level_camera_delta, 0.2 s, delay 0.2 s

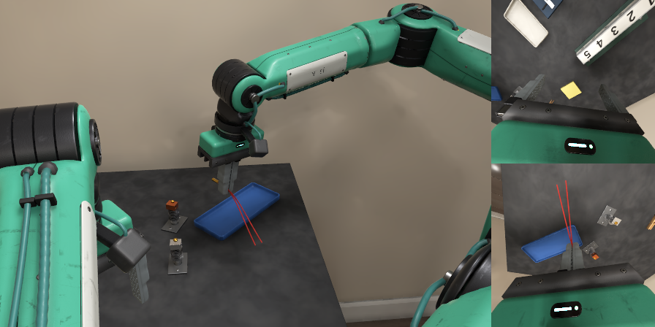R -39 472 717, -13 99 7, -79 -7 -61, 1. L -166 387 330, 0 100 0, -73 0 -69, 110. Camera 603, 0 51 86, 100 0 0

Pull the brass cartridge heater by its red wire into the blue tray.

R510499529496536498499 L500500500500500500500
